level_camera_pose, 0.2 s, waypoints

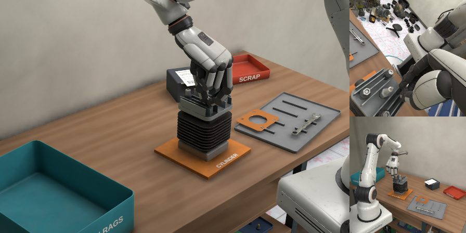R 106 700 1353, -2 100 -1, 91 1 -41, 2, tips 21 55 176, 34 77 178, 9 78 178, -14 58 84, -30 58 76. Base. Camera 904, 1 49 87, 100 -2 0
R527675588498600499591501459002t500500500i500500500m500500500r500500500l500500500 B500500500

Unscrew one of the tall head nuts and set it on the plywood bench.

R526675588499600500600501503001t501510497i499494498m500495498r499501497l500501497
